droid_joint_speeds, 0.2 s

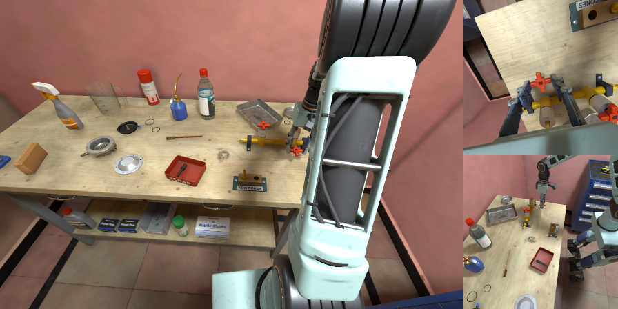R joints 8 25 -16 102 9 54 -19, 485 -169 83, 1 0 -100, 16 99 0, 51. Torso joints 353. Camera 0 128 590, 68 -6 -73, -9 -100 0

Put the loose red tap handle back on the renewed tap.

[0.00, -0.06, -0.02, -0.59, -0.07, 0.64, 0.10, 0.70, 0.000]
